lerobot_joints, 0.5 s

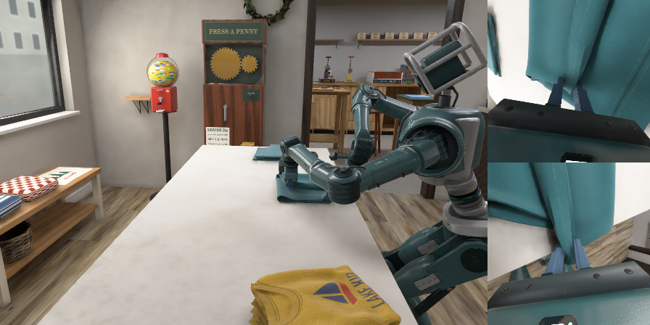R joints 115 -22 -111 94 -74 91 82, 312 68 834, 28 -46 -84, 35 -77 53, 20. L joints 65 51 -62 99 -87 68 -116, 513 156 840, 19 -55 -81, -33 74 -58, 20. Torso joints 267. Base. Camera 36 1426 1296, 46 -85 -27, -88 -48 0
{"right_j1.pos": 115.0, "right_j2.pos": -22.0, "right_j3.pos": -111.2, "right_j4.pos": 94.5, "right_j5.pos": -74.1, "right_j6.pos": 91.2, "right_j7.pos": 82.2, "right_grip.pos": 18, "left_j1.pos": 65.0, "left_j2.pos": 50.9, "left_j3.pos": -62.2, "left_j4.pos": 99.1, "left_j5.pos": -87.4, "left_j6.pos": 68.3, "left_j7.pos": -115.7, "left_grip.pos": 19, "t1.pos": 267.1, "forward.pos": 0.0, "left.pos": 0.0, "turn_left.pos": 0.0}

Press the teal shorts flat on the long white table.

{"right_j1.pos": 115.1, "right_j2.pos": -19.2, "right_j3.pos": -109.5, "right_j4.pos": 95.9, "right_j5.pos": -73.9, "right_j6.pos": 89.7, "right_j7.pos": 81.6, "right_grip.pos": 33, "left_j1.pos": 68.0, "left_j2.pos": 49.3, "left_j3.pos": -63.4, "left_j4.pos": 98.4, "left_j5.pos": -88.8, "left_j6.pos": 72.9, "left_j7.pos": -113.2, "left_grip.pos": 33, "t1.pos": 267.1, "forward.pos": 0.0, "left.pos": 0.1, "turn_left.pos": 0.0}
